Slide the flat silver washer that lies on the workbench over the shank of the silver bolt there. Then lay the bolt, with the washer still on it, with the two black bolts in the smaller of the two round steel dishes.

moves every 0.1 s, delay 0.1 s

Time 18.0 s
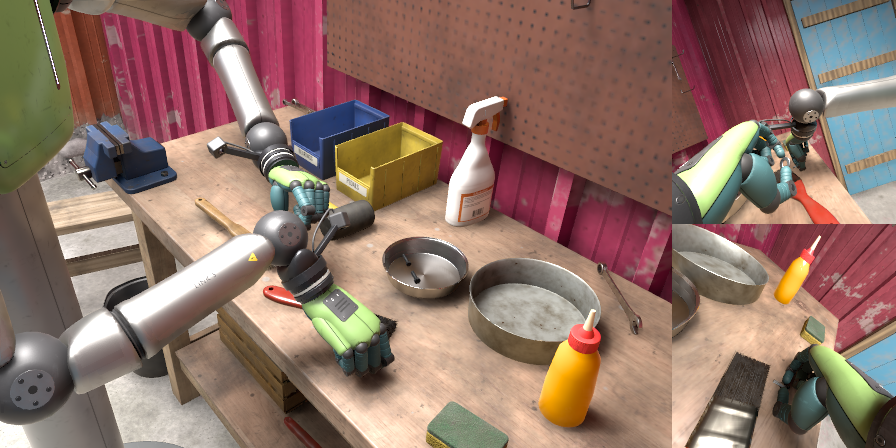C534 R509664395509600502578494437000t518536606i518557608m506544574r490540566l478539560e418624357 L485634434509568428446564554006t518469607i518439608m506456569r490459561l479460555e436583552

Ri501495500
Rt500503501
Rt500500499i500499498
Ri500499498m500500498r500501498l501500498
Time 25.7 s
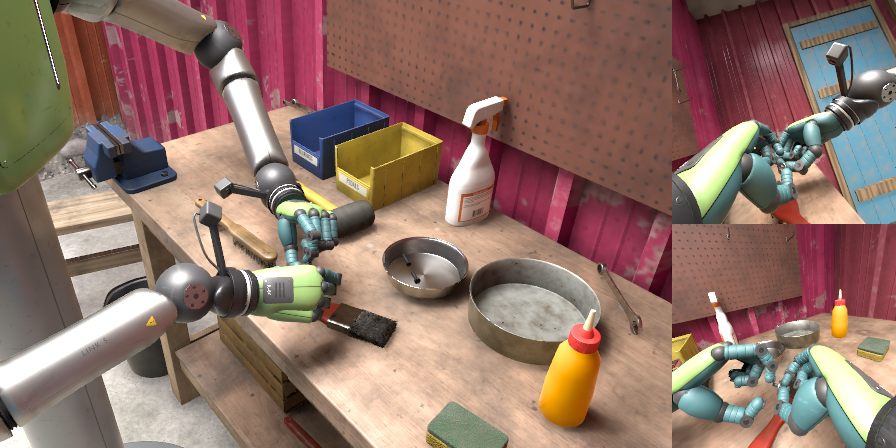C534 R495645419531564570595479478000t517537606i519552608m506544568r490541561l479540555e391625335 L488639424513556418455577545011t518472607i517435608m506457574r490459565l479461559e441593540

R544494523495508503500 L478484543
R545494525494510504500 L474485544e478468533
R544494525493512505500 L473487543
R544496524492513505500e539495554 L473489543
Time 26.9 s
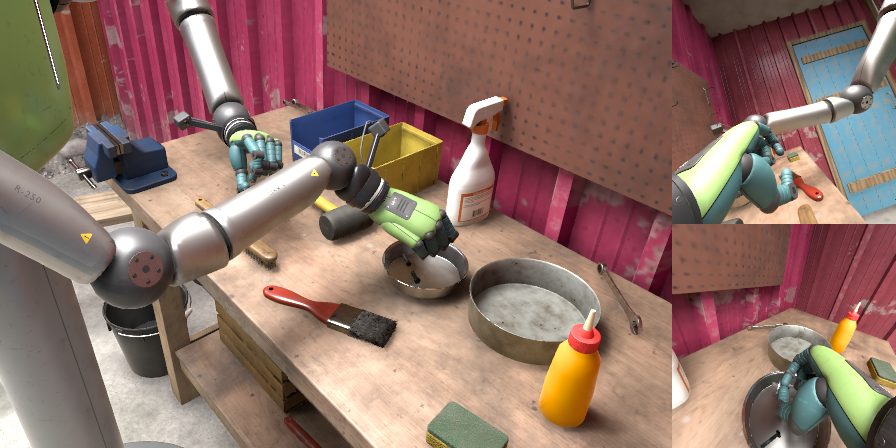C534 R541646443539588527577485438000t518537606i519552608m506544568r490541561l479540555e440610386 L464627461513556418455577545011t518472607i517435608m506457574r491460566l479461559e418566567

R504508502e507492505
R502505501e505495500
Re503497499
R500501500
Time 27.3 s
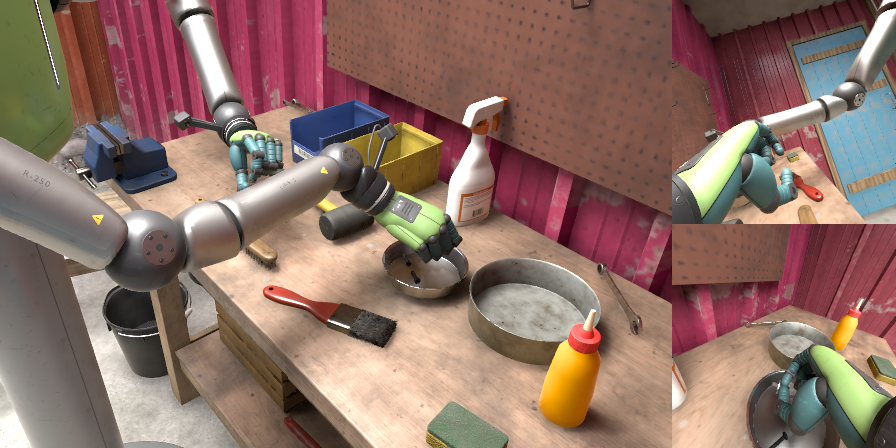C534 R543649444539589525575485436000t518537606i519552608m506544568r490541561l479540555e444606388 L465627461513556418455577545011t518472607i517435608m506457574r491460566l479461559e418566567

hold
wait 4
R501506499
R501512497e503497498
R501516497499500501500e506495497
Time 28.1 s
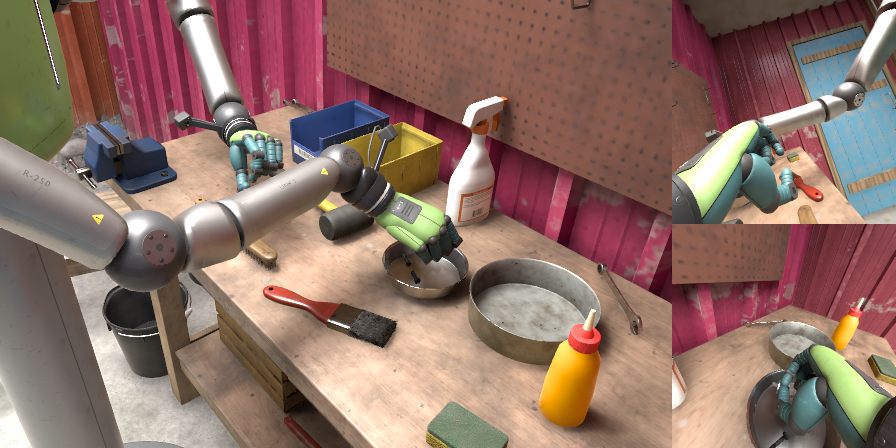C534 R543650444539589525576485436000t518537606i519552608m506544568r490541561l479540555e444605388 L465627461513555418455577545011t518472607i517435608m506457574r491460566l479461559e418566567

R502517498e506494499
R501515500e504496500
R500511499e503497500
R500507499e502498499
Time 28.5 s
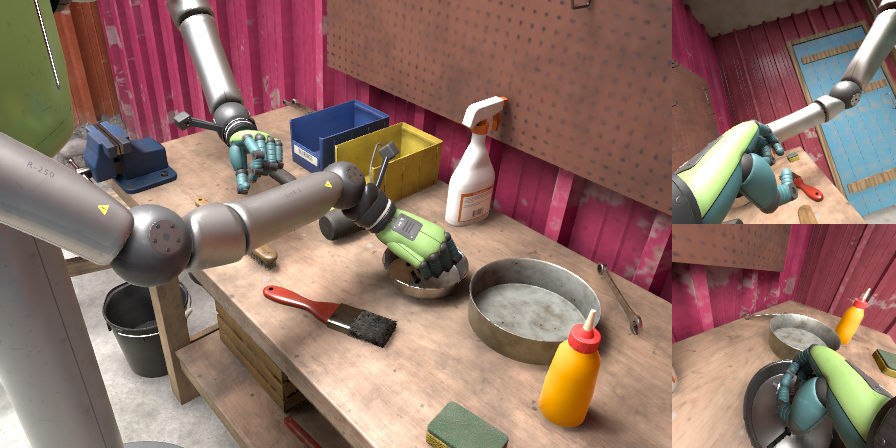C534 R543657443538589524575485436000t518537606i519552608m506544568r490541561l479540555e446603388 L465627461513555418455577545011t518472607i517435608m506457574r491460566l479461559e418566567

R500506500e502498499
R500505500e503497499
R500503500e503497499
hold
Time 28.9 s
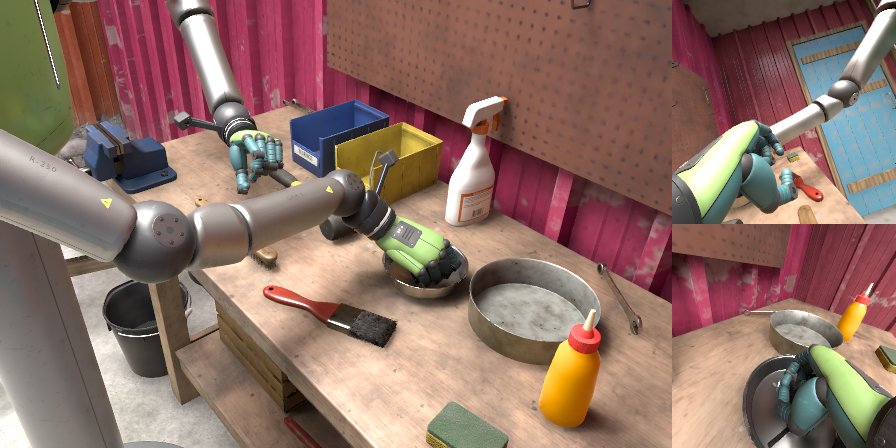C534 R543660442538589524575485436000t518537606i519552608m506544568r490541561l479540555e447602388 L465627461513555418455577545011t518472607i517435608m506457574r491460566l479461559e418566567

R500501500
hold
hold
Rt500501500i500499499
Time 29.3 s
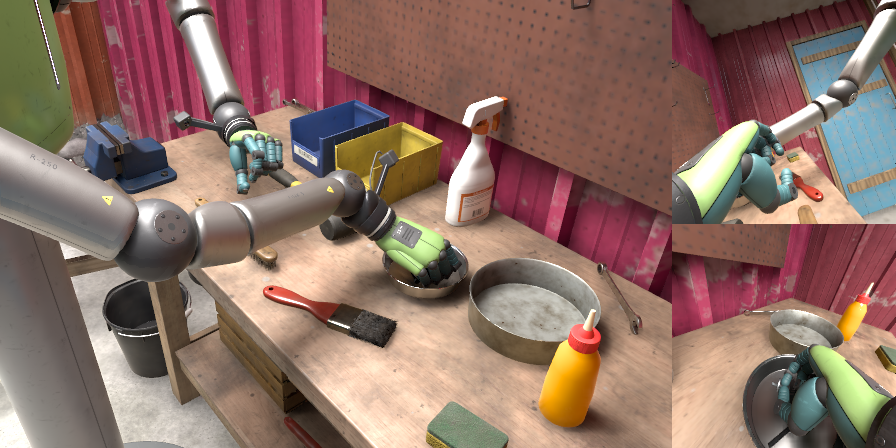C534 R543660442538589524575485436000t518537605i519552608m506544568r490541561l479540555e448601388 L465627461513555418455577545011t518472607i517435608m506457574r491460566l479461559e418566567

Rt500500501i500499500
Rt500499500i500501500
Rt500498500i500502500
Rt500497500i500503500
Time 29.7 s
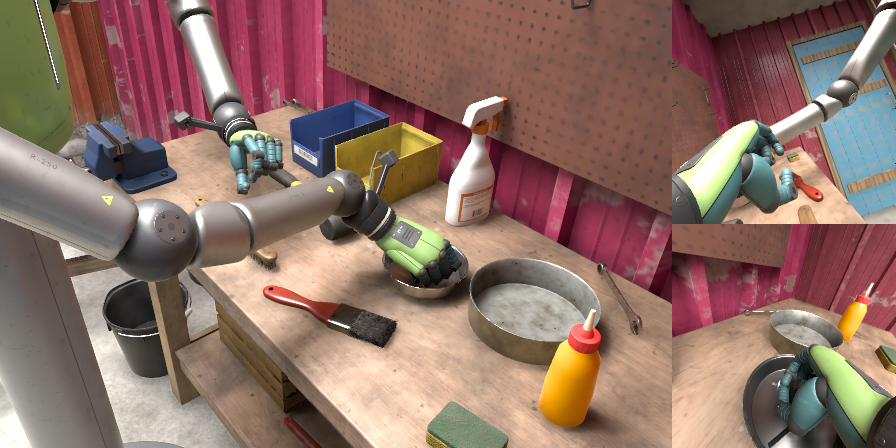C534 R543660442538589524575485436000t518537606i519553608m506544568r490541561l479540555e448601388 L465627461513555418455577545011t518472607i517435608m506457574r491460566l479461559e418566567

Rt500496500i499503500
hold
Rt500496501
R500500500
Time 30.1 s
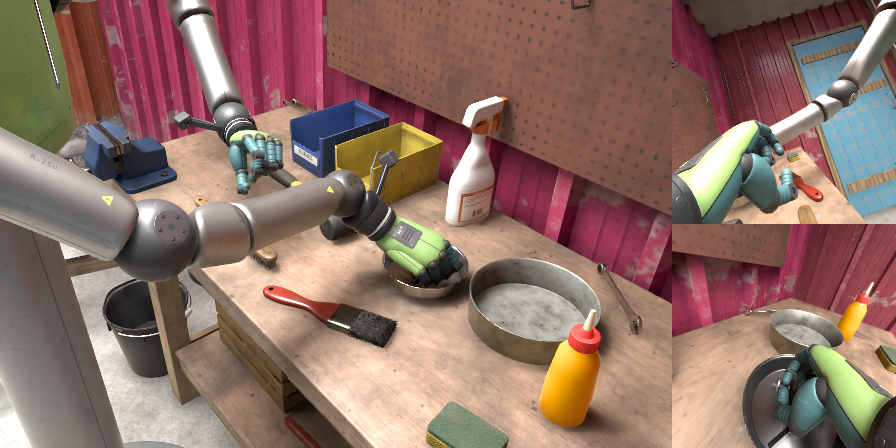C534 R543660442538589524575486436001t518534605i519556608m506544568r490541561l479540555e448601388 L465627461513556418455577545011t518472607i517435608m506457574r491460566l479461559e418566567

R499498500t499497501e502498496
R499494499t499497501e504496492
R499490498t499499500i500501500m500500501r500500501e505496490
R500484498t500502500i500503500m500500502r500500502l500500502e507493488
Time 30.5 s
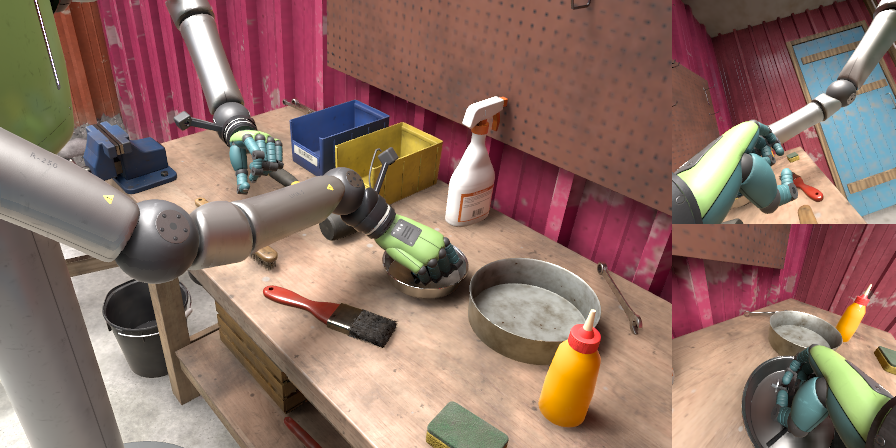C534 R543658442538589524575485436004t518531606i518556608m506544568r490541561l479540555e449601386 L465627461513555418455577545011t518472607i517435608m506457574r491460566l479461559e418566567

R500477499t500504500m500500502e511489487
R500480500m500500502r500500502e509489489
R500490500m500500502r500500502l500500502
Rm500500502r500500502
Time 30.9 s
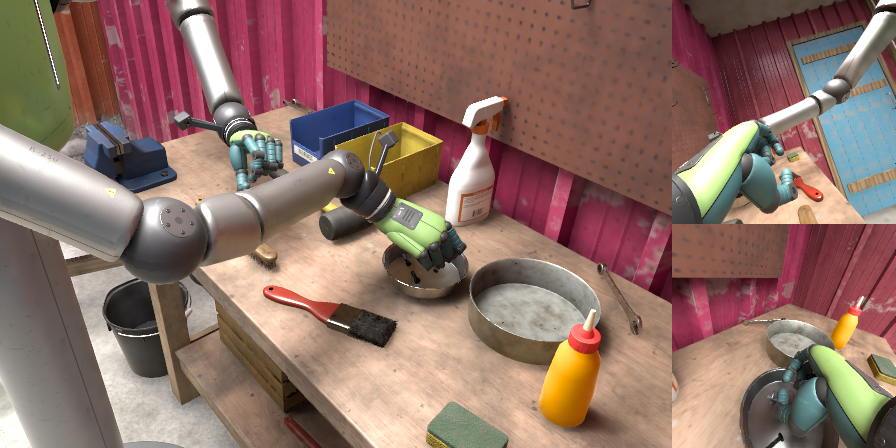C534 R543650442538589525575485436002t518534606i518559608m506544571r490541563l478540557e452597381 L465627461513556418455577545011t518472607i517435608m506457574r491460566l479461559e418566567

Rm500500502
Rm500500502r500499501l501499501
R498494499t500493502i499506500r500499501e502497493
R493484496t499489501i498511500e507492484
R483478492e506493473
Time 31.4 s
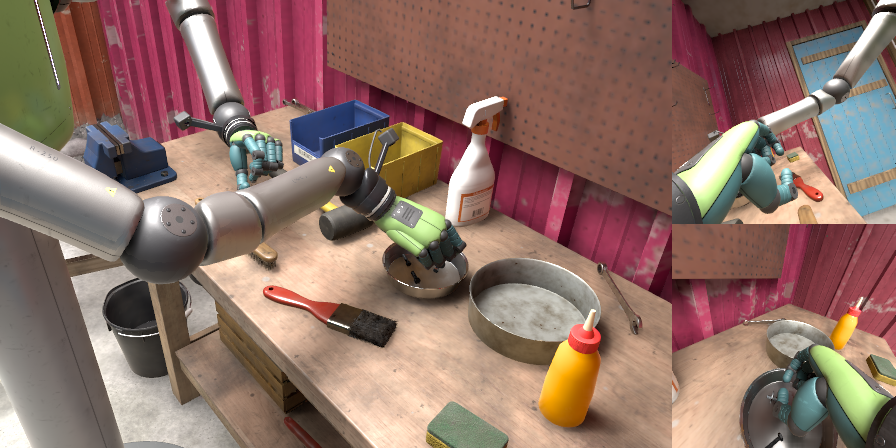C534 R542649442538589524575485436004t518533607i518561608m506544574r490541565l479539559e453596380 L465627461513555418455577545011t518472607i517435608m506457574r491460566l479461559e418566567

R470479487t499494500e500501465
R466484485t500498499e495505466
R472491488e494505474
R482496493
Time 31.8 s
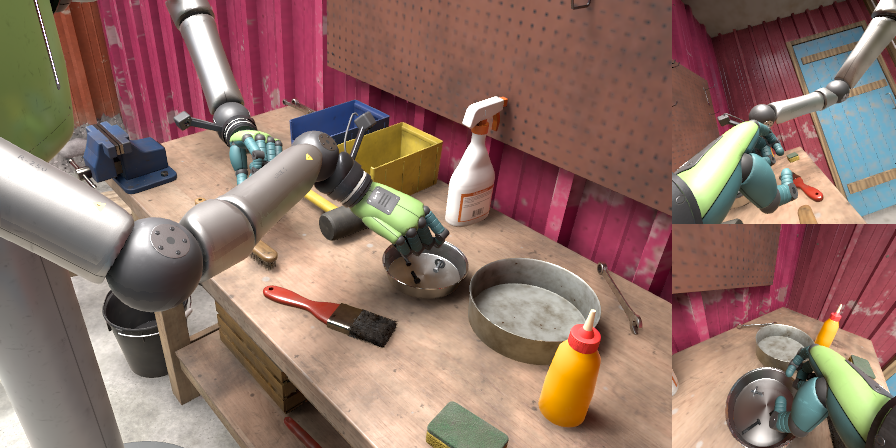C534 R532640437538589524575485436019t517524607i517570608m506544574r490540566l479539559e454595367 L465627461513555418455577545011t518472607i517435608m506457574r491460566l479461559e418566567

R492498497500500500500
R498500499
hold
hold
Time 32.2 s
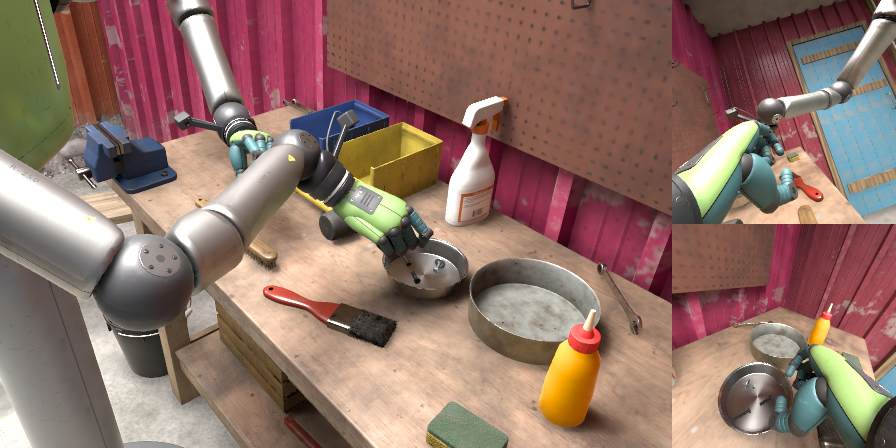C534 R527639435538589524575485436019t517524606i517570608m506544574r490540566l479539559e452596363 L465627461513555418455577545011t518472607i517435608m506457574r491460566l479461559e418566567

hold
hold
hold
hold
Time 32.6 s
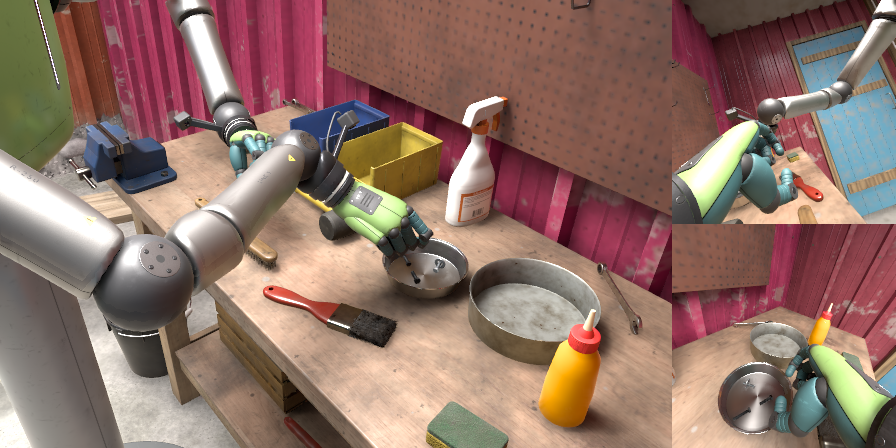C534 R527639435538589524575485436019t517524606i517570608m506544574r490540566l479539559e452596363 L465627461513555418455577545011t518472607i517435608m506457574r491460566l479461559e418566567

hold
hold
hold
hold
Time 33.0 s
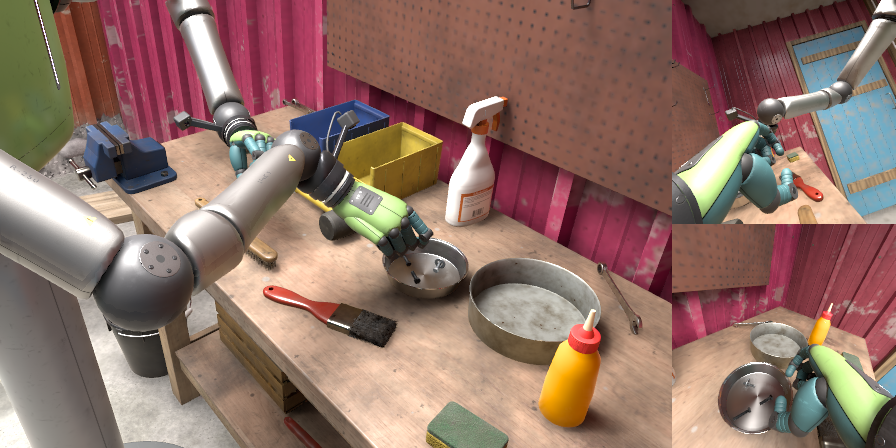C534 R527639435538589524575485436019t517524606i517570608m506544574r490540566l479539559e452596363 L465627461513555418455577545011t518472607i517435608m506457574r491460566l479461559e418566567

done
